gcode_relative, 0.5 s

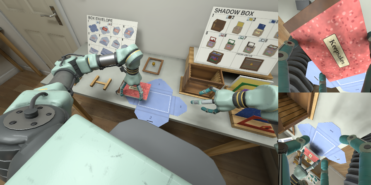R 488 -93 119, 19 58 -79, -95 -10 -31, 73, tips 0 -44 146, 39 22 147, -39 22 147. L 414 254 65, -8 -2 -100, 97 22 -8, 139, tips 0 96 139, 57 -38 150, -55 -39 148. Base. Head 29 53. Camera 91 36 582, 52 29 -80, 48 -88 0

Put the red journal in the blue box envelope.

T1 G91 G1 X0.0 Y-0.7 Z-0.1 A0.0 B0.0 C0.0 S73.6
T2 G91 G1 X12.2 Y-94.5 Z-10.9 A0.0 B0.0 C0.0 S124.3
T2 M100 (index) 0.9 0.4 0.7
